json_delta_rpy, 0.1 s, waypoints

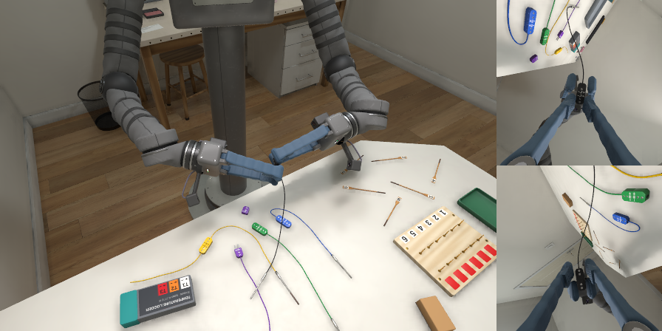R 641 51 922, 28 94 -19, -47 -4 -88, 23. L 606 66 940, 31 -94 -12, 45 4 89, 15. Camera 1042 -61 1381, -69 10 -72, 14 99 -1

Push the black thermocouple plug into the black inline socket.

{"right": {"position": {"x": 0.7, "y": 0.9, "z": -0.3}, "rotation": {"roll": -0.1, "pitch": -0.2, "yaw": -0.4}, "grip": 0.21}, "left": {"position": {"x": 0.1, "y": 0.4, "z": -0.8}, "grip": 0.00}}
